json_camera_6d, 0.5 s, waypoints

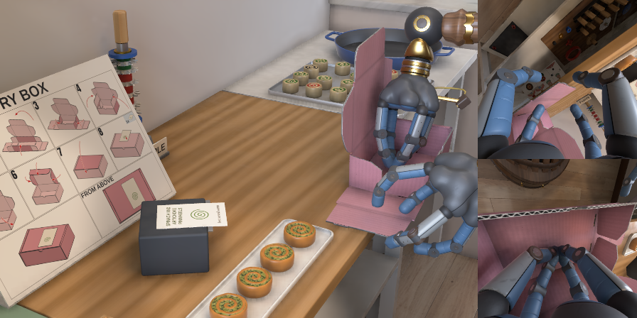R 329 3 1425, -19 98 7, -94 -16 -31, 0, tips 0 -7 179, 9 3 180, 0 12 180, -9 2 179. L 286 113 1194, -62 50 60, -40 46 -79, 90, tips 0 54 179, 55 0 179, 0 -55 179, -55 0 179. Base. Camera 647, -1 -90 -43
{"right": {"position": [0.329, 0.003, 1.425], "rotation": [0.296, 0.128, -0.946, -0.935, -0.163, -0.315], "gripper": 0.000, "thumb": [0.000, -0.007, 0.179], "index": [0.009, 0.003, 0.180], "middle": [0.000, 0.012, 0.180], "ring": [-0.009, 0.002, 0.179]}, "left": {"position": [0.286, 0.113, 1.194], "rotation": [0.672, 0.735, 0.085, -0.399, 0.457, -0.795], "gripper": 0.090, "thumb": [0.000, 0.054, 0.179], "index": [0.055, 0.000, 0.179], "middle": [0.000, -0.055, 0.179], "ring": [-0.055, 0.000, 0.179]}, "base": [0.000, 0.000, 0.000]}

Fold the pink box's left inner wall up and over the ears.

{"right": {"position": [0.330, 0.012, 1.429], "rotation": [0.295, 0.129, -0.947, -0.936, -0.162, -0.314], "gripper": 0.000, "thumb": [0.000, 0.017, 0.163], "index": [-0.028, 0.000, 0.153], "middle": [0.000, -0.024, 0.154], "ring": [0.026, 0.000, 0.153]}, "left": {"position": [0.253, 0.099, 1.207], "rotation": [0.645, 0.755, 0.118, -0.401, 0.466, -0.788], "gripper": 0.090, "thumb": [0.000, 0.054, 0.179], "index": [0.055, 0.000, 0.179], "middle": [-0.001, -0.055, 0.179], "ring": [-0.055, 0.000, 0.179]}, "base": [0.000, 0.000, 0.000]}
